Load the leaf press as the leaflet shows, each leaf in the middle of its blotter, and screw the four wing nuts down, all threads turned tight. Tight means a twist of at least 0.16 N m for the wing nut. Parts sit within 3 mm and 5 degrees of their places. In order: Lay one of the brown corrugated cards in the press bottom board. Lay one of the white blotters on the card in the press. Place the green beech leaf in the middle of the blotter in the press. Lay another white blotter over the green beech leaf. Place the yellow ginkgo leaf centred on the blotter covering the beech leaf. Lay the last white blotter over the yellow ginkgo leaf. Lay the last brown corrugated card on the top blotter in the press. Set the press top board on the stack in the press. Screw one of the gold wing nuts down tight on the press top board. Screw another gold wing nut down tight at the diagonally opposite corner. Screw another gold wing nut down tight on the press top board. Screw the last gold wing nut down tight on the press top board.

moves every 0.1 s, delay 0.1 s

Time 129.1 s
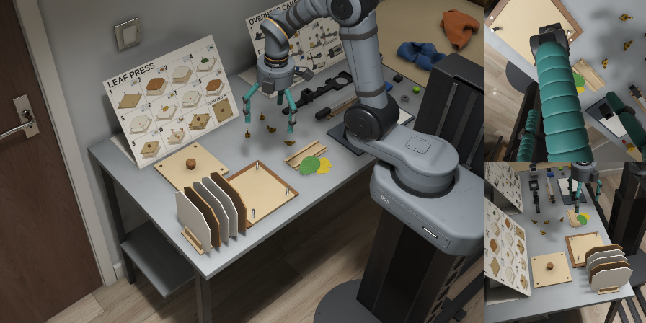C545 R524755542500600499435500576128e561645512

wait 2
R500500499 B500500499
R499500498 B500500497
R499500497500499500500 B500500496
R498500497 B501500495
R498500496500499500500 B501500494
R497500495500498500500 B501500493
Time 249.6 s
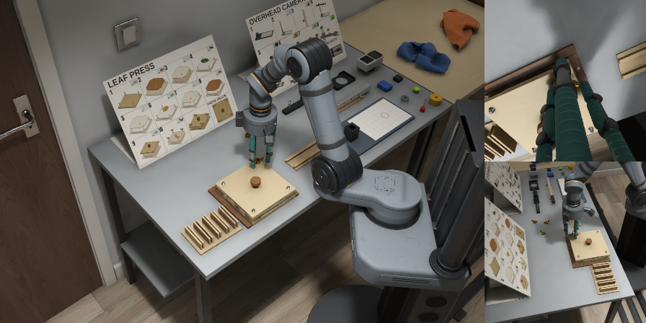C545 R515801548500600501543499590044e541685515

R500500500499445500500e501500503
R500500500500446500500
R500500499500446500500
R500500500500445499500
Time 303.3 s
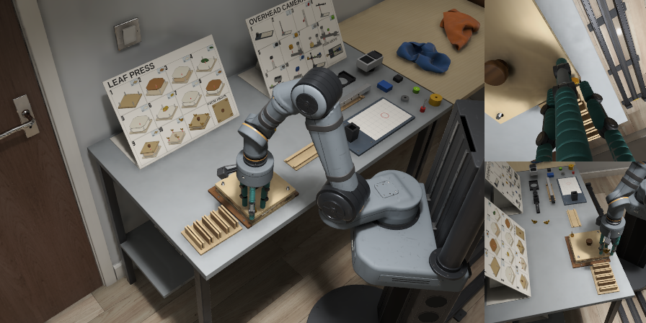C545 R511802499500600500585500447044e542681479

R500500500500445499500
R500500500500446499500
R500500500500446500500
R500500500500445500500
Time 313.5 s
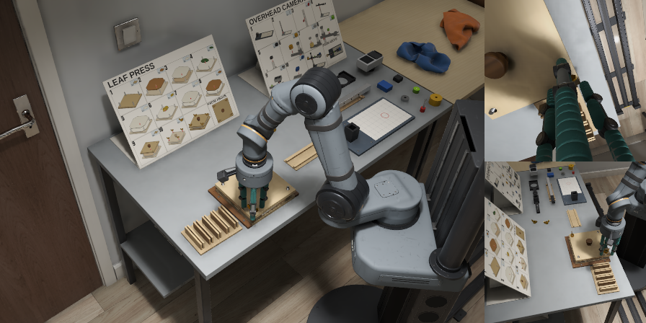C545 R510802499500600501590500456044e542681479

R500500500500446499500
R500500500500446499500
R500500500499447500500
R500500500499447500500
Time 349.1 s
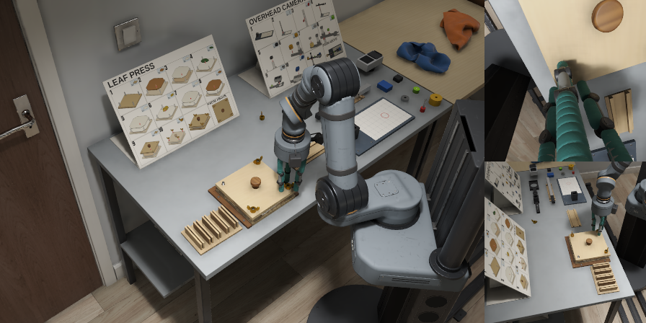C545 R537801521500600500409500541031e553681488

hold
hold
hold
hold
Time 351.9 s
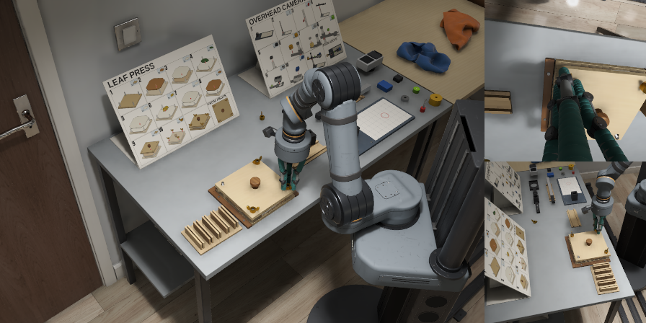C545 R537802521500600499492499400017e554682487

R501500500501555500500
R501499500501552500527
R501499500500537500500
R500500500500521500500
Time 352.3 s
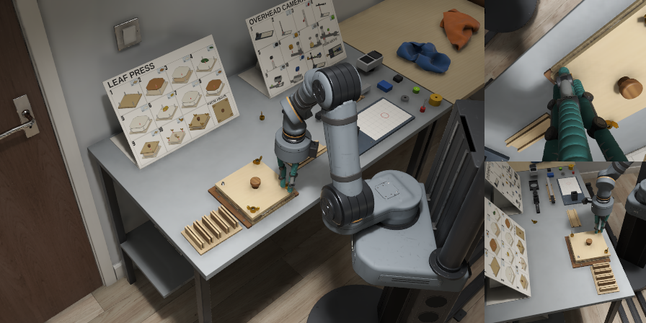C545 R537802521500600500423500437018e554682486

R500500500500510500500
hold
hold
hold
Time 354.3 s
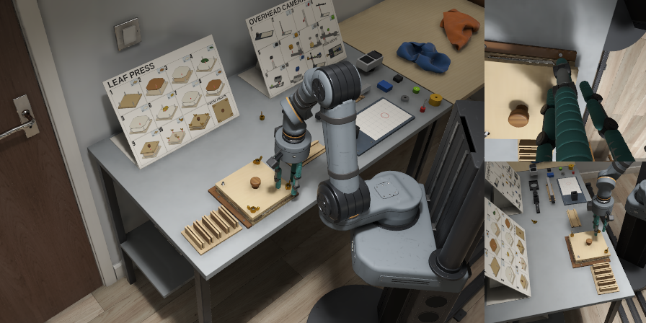C545 R537801521500600501598500522044e554682487

R500500500500445499500
R500500500500446500500
R500500500500446500500e500501498
R499500500500445500500
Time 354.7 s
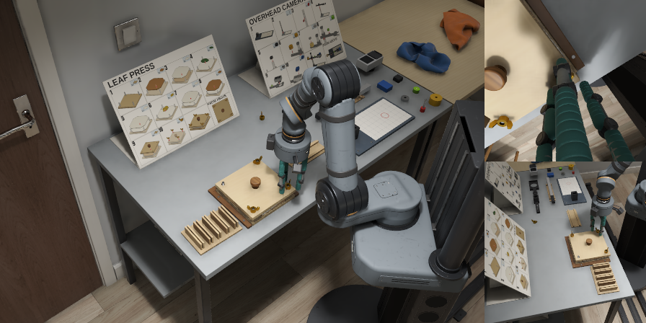C545 R537801521500600500560500580044e553681488

R500500499500445500500
R500501500500445499500
R500500501500445499500
R500500500500445500500
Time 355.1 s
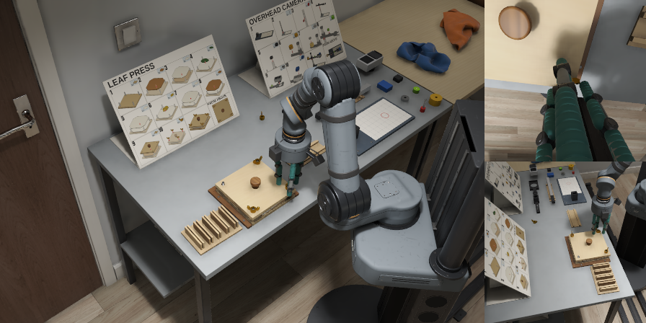C545 R537802522500600500483500599044e553681488

R500500500500446500500
R500500500500448499465
R500500500500462499500
R500500500500479500500
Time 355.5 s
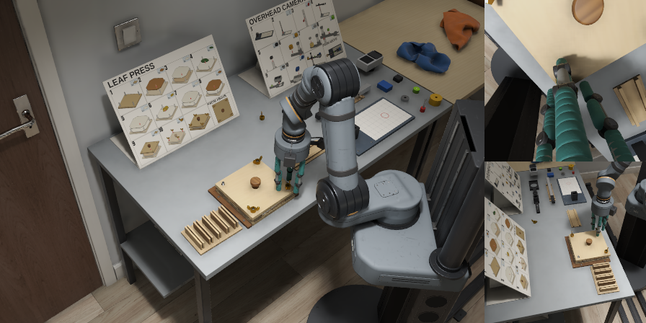C545 R537802522500600500417500556043e553681488

R500500500500491500500
hold
hold
hold
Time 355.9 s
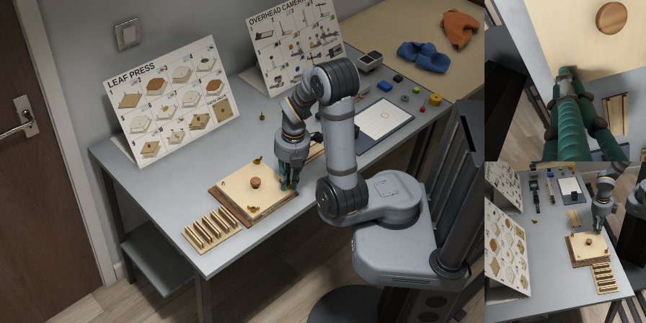C545 R537802522500600500408500538019e553681488

R500500500500523500500
R500500500500545501500
R500500500500554501500
R500500500500555501500
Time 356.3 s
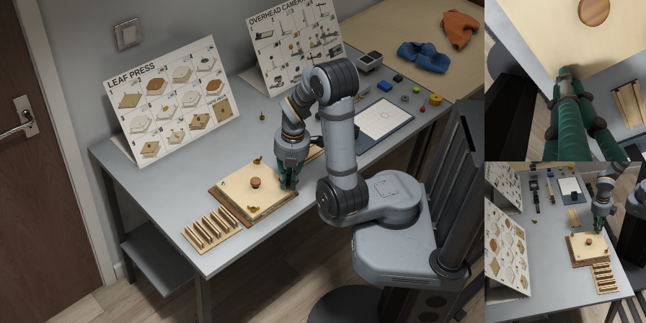C545 R537802522500600500432500573017e553681488

R500500500500555501500
R500500500501555500500
R500500500501555500500
R500500500501555501500
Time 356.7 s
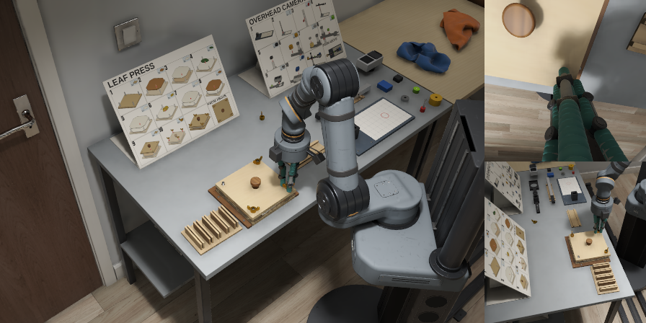C545 R537802522501600500497500600017e553681488

R500500500501555501500
R500500500501555501500
R500500499501555501500
R500500499501554500500
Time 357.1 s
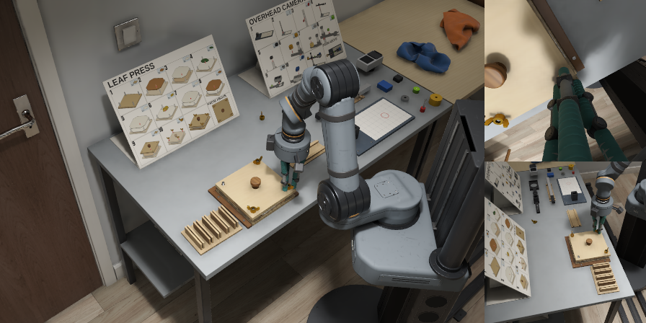C545 R537802522500600500577500564017e553682488

R500500500501554500500
R500500500501555500500
R500500500501555500500
R500500500501555500500
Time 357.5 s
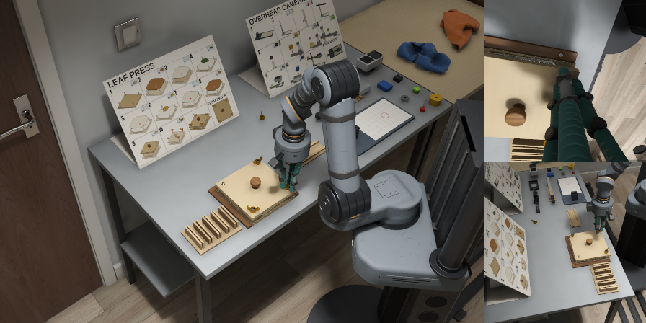C545 R537802521500600499600500498017e553682488

R499500500501555500500
R499500500501555500500e501502495
R499500500501555500500
R499500500501554500500
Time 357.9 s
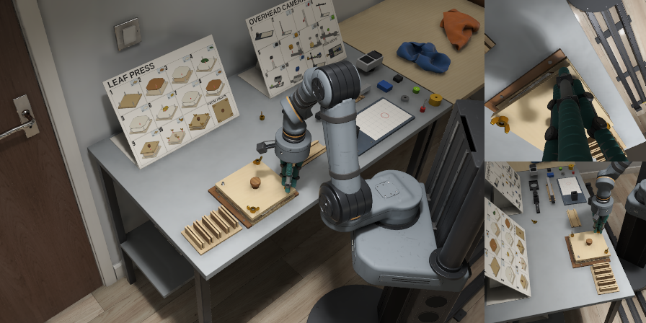C545 R537802521500600499559500419017e554683487

R499500500501554500500
R499500500501555500500
R499500500500555500500
R499500501500555500500
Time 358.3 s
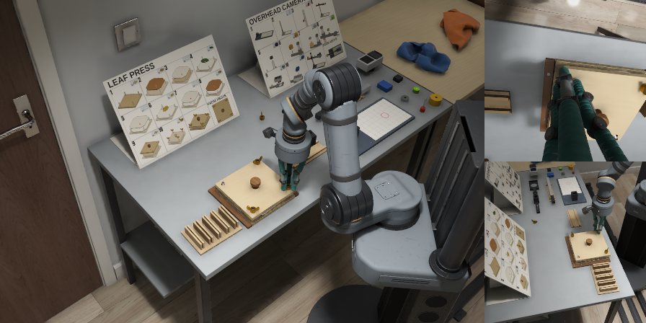C545 R537802521500600500482500402017e554683486

R499500501500555500500
R499500501500552500527
R500500501500537500500
R500500500500521500500
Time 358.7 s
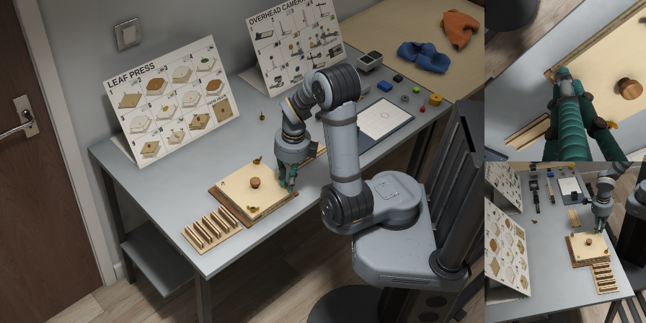C545 R537802521500600500423500436018e554683486

R500500500500510500500
hold
hold
hold
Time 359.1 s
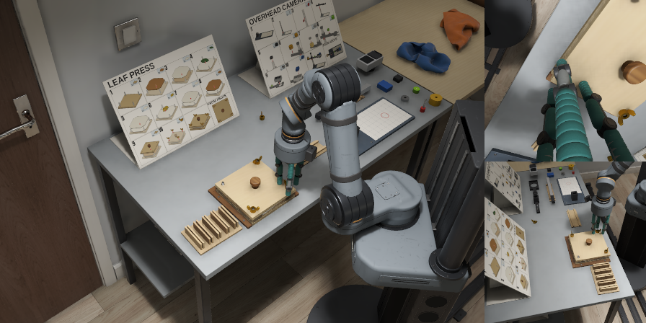C545 R537802522500600500412500453044e554683486

hold
hold
R500500500500477500500
R500500500500454500500
R500500500500446500500
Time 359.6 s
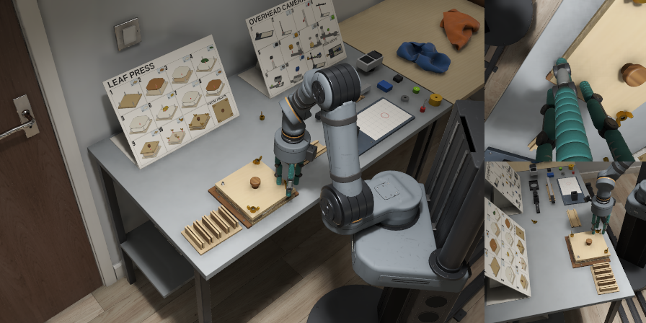C545 R537802521500600500425500434044e554683486

R501500500500446500500
R500500500500445499500
R500500500500445499500
R500500500500445500500e500501500
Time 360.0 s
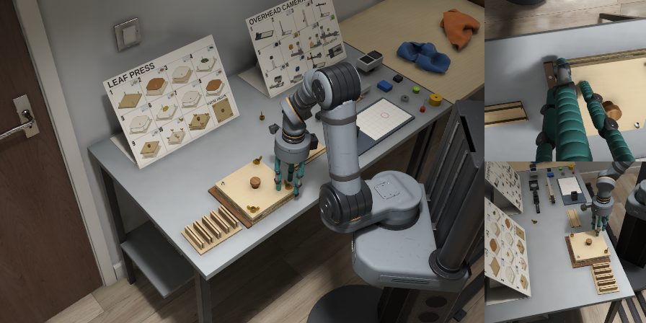C545 R537802521500600500486500401044e553682487

R500500500499445500500
R501500500500445499500
R500500501500445499500
R500500500500446500500
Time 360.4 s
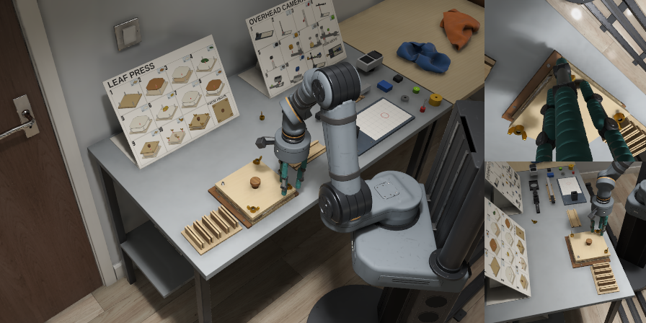C545 R537802522500600500563500422044e553682487

R500500499499445500500
R500500500499445500500
R500500500500445499500
R500500500500446500500e500501498
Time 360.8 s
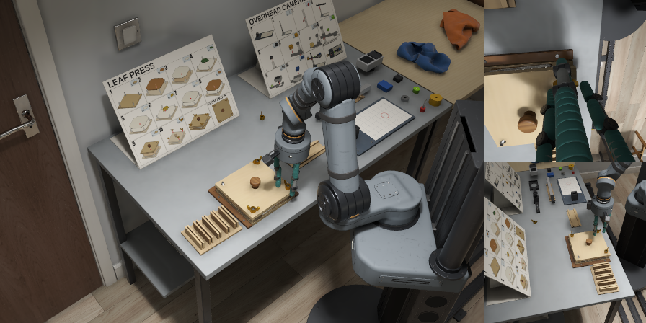C545 R537802521500600500600500492044e553682487

R500500500500445500500
R501500500500445499500
R500501501500446499500
R500500501499445499500
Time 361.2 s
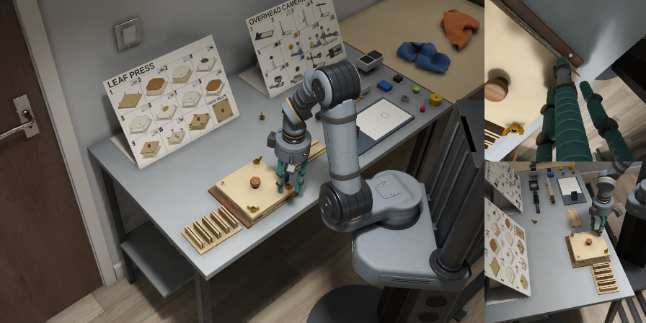C545 R537802521500600501574499567044e553682487

R500500499500445500500
R500500500500445500500
R500500500500446499500
R500500500500446499500
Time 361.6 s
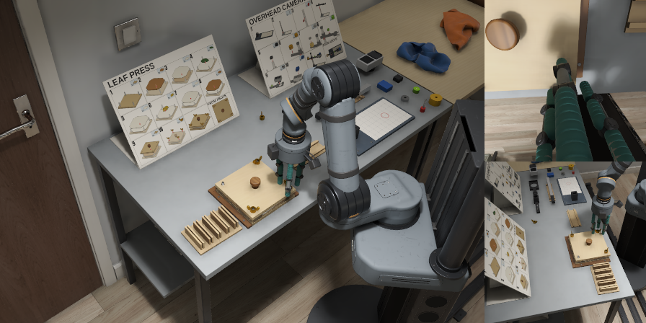C545 R537802521500600501502499600044e553681488

R500500500499445500500
R501500500499445499500e500502499
R500500500500448499464
R500500499500462500500
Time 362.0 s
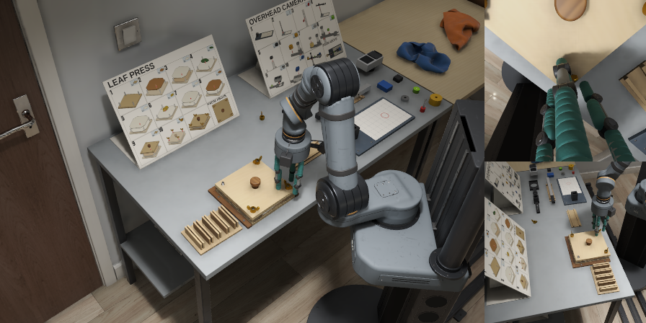C545 R537802522500600500429500570044e553681488

R500500500500479500500
R500500501500491500500
hold
hold
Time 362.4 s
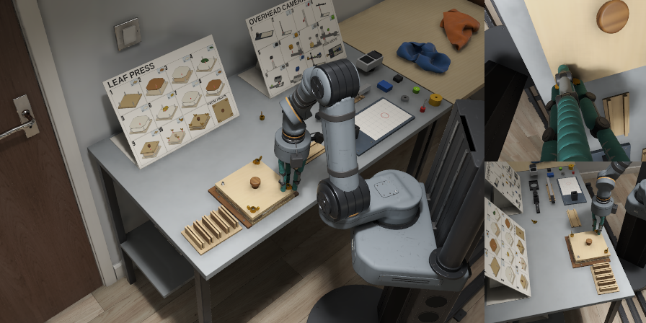C545 R537802522500600500407500538020e553681488

hold
R500500500500524500500
R500500500500547500500
R501500500500556500500
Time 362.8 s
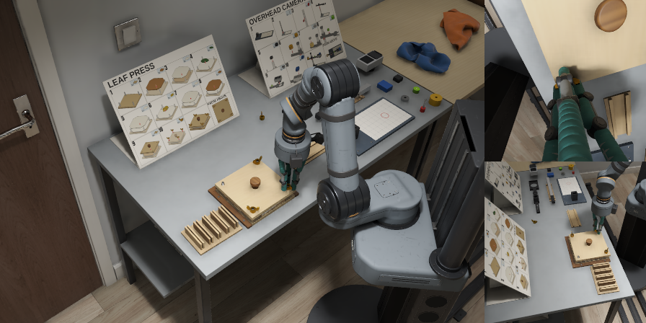C545 R537802521500600500413500549017e553681488

R501500500500556500500
R500500500500556500500
R500500499500556500500
R500500499500556500500
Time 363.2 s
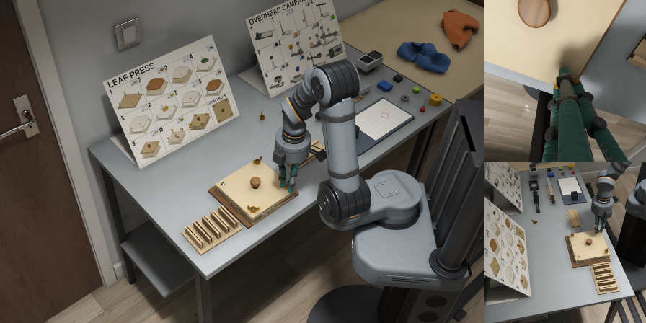C545 R537802521500600500488500599017e553682488

R500500499500556500500
R500500500500556500500
R500500500500556501500
R500500500500556501500
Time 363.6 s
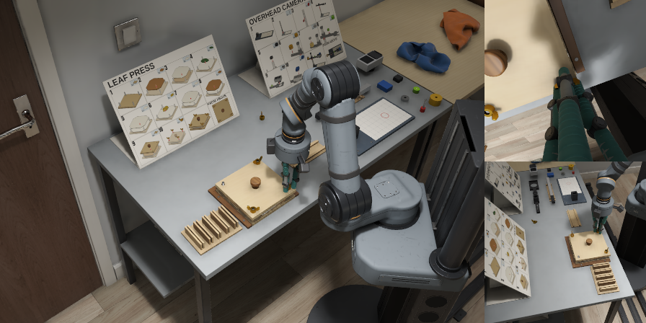C545 R537802521500600500557500582017e553682487

R500500500500556500500
R500500500500557501500
R500500500500557501500
R500500500500556501500
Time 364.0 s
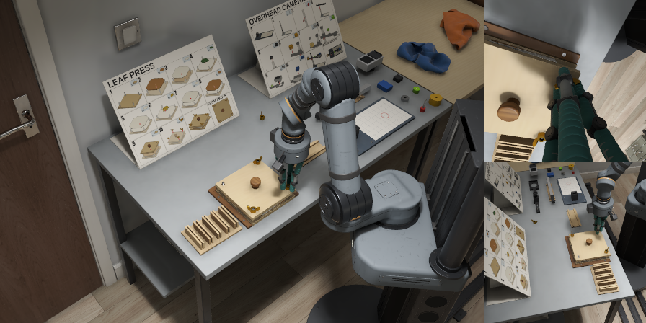C545 R537802521500600500599500513017e553682487

R500500500501556501500
R500500500501556501500
R500500500501556501500
R500500500501557501500
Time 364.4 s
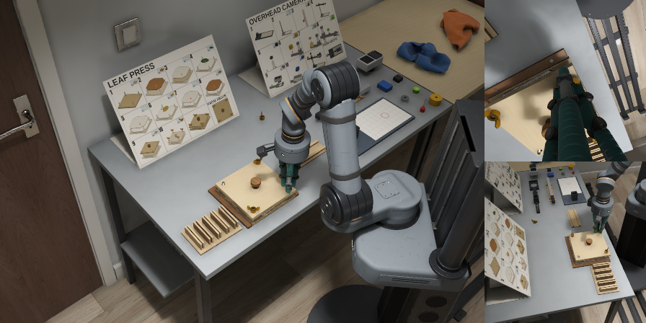C545 R537802521500600500576500435017e553682487

R499500500501556501500
R499500500501556501500
R500500500501554501500
R500500500501540500500
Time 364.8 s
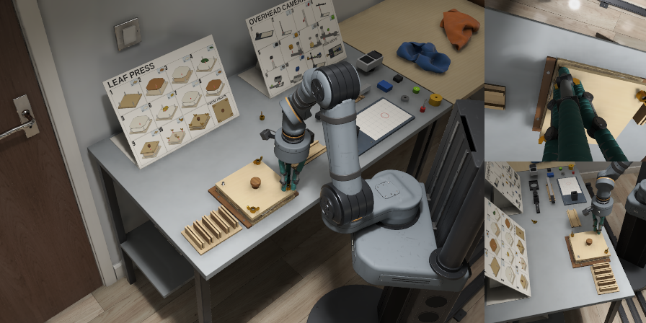C545 R537802521500600500503500400017e553683487

R500500500501524500500
R499500501501512500500
hold
hold
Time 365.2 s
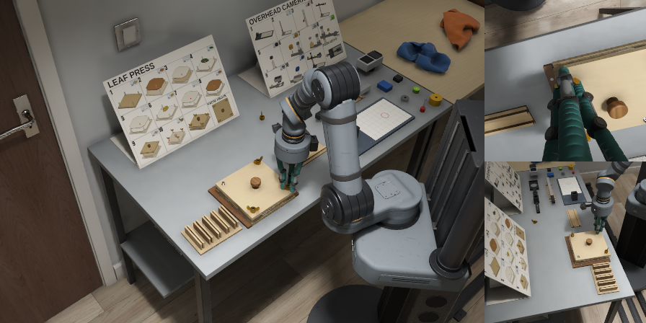C545 R537802521501600500465500407017e553683487

R499500501501502501514
hold
hold
hold
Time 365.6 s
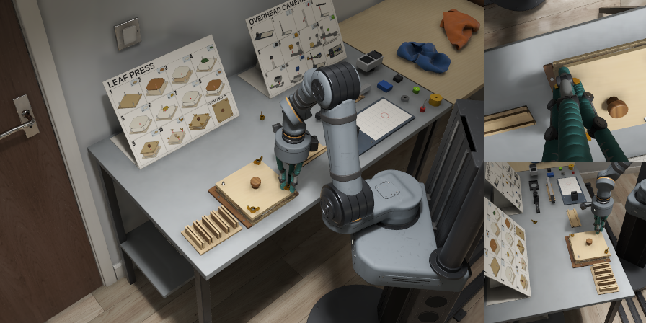C545 R537802522500600500463500407024e553683487

R500500499500501500500
hold
R500498500
R500488500
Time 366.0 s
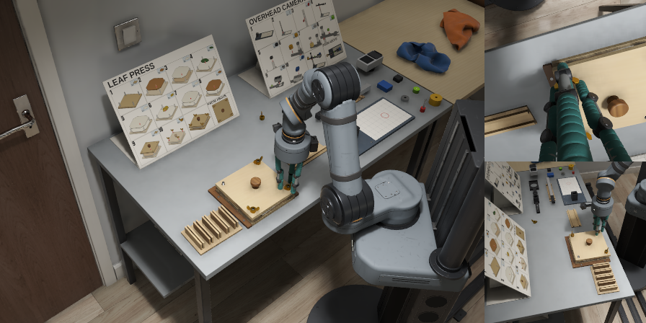C545 R537802522500600500462500407031e553683487

R500479504500498500500
R497480520500488500500
R492487539500477500500
R489494551499471499500
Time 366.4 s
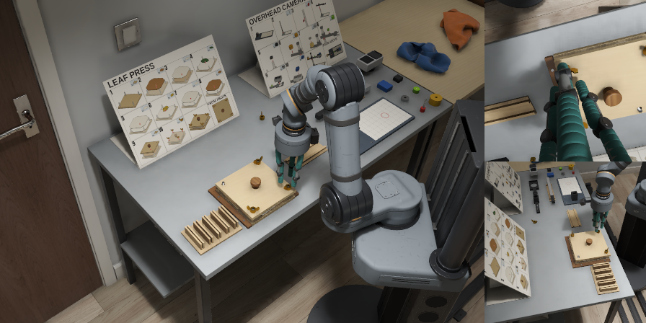C545 R536795527500600501474501403031e554681488

R489497555500468499500
R489498555500467500500e489515540
R489498555500467501500e490517542
R489498556501467501500e491515543
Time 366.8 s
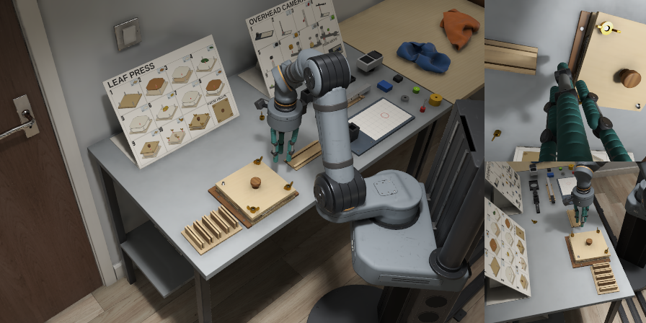C545 R532793547501600500515499401031e550686502

R489499556501468501500
R489499556501467500500
R489498556501467500500
R488498556500467501500
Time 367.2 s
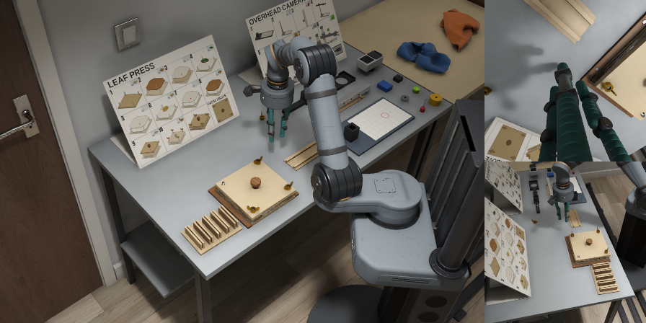C545 R527793574501600500564499423031e545694527

R488499556500467501500
R489501556501466501500
R489505554501465501500
R490517548501464501500
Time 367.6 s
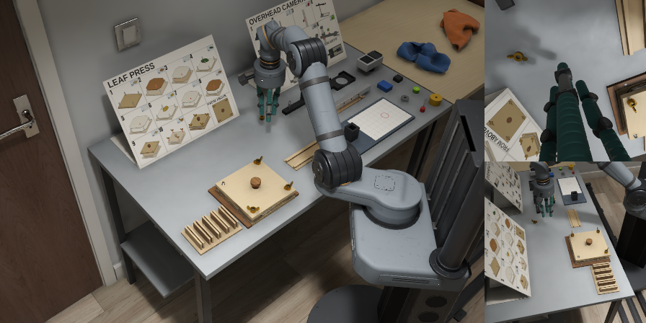C545 R523792595501600499591499458031e544702543

R491528541501465501500
R494530528501472501500
R496524516501480501500
R498513506501490501500
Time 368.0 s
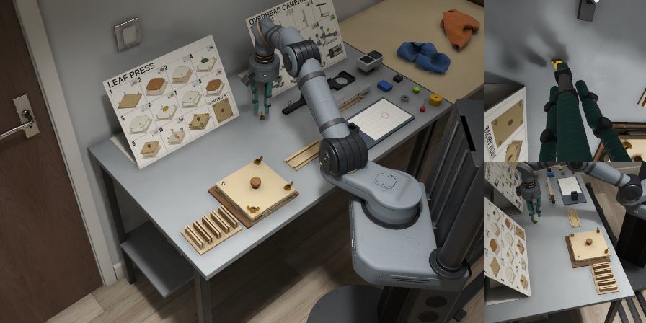C545 R520802612501600499600499505031e543715560

R499505502
hold
hold
R500505499
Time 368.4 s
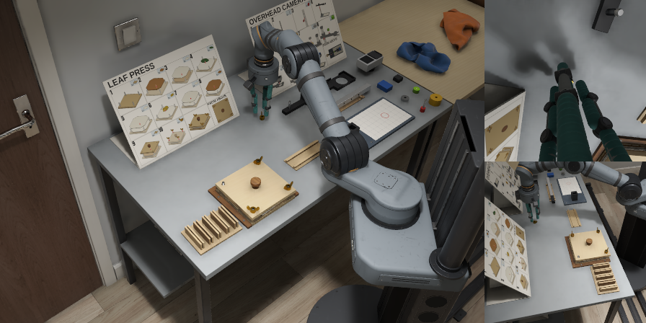C545 R520806614500600500599500514031e543717561

R500511499500501500500
R499513500
R499512500500501500500
R500510501
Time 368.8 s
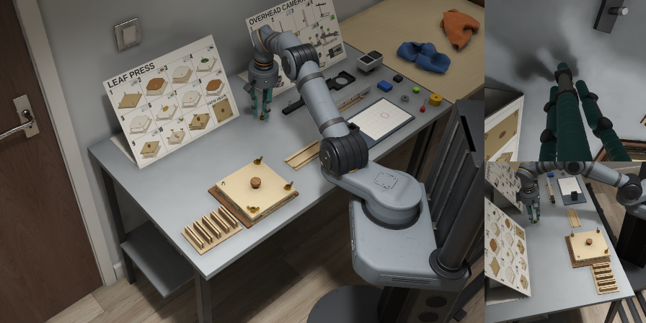C545 R520809614500600500599500513031e543719562

R500509500
R500506500
hold
hold
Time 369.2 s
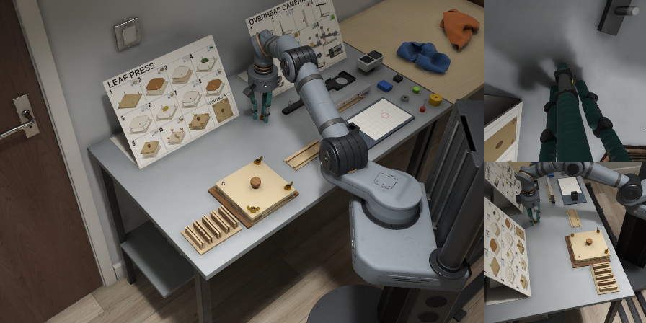C545 R520813614500600500599500512031e542721562

R500499500500500500478
R500500500
hold
hold
